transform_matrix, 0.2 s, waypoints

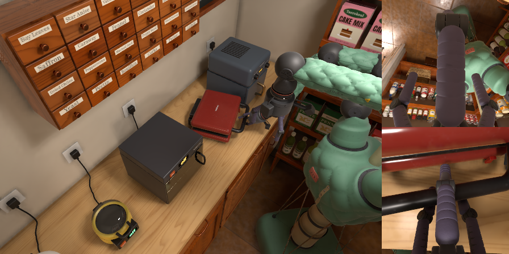R 406 -460 68, 47 -47 -74, -14 -87 46, 36. L 495 -22 529, 0 0 -100, 0 -100 0, 102. Camera 825 517 1204, -8 -65 -76, -99 13 -1
right matrix: 0.868 -0.144 0.475 0.406 0.113 -0.875 -0.471 -0.460 0.483 0.462 -0.743 0.068; gripper: 0.036
left matrix: 1.000 0.000 -0.002 0.495 0.000 -1.000 0.002 -0.022 -0.002 -0.002 -1.000 0.529; gripper: 0.102

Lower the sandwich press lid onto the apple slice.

right matrix: 0.869 -0.142 0.474 0.402 0.113 -0.875 -0.470 -0.457 0.482 0.462 -0.744 0.075; gripper: 0.053
left matrix: 1.000 0.000 -0.001 0.495 0.000 -1.000 0.001 -0.022 -0.001 -0.001 -1.000 0.529
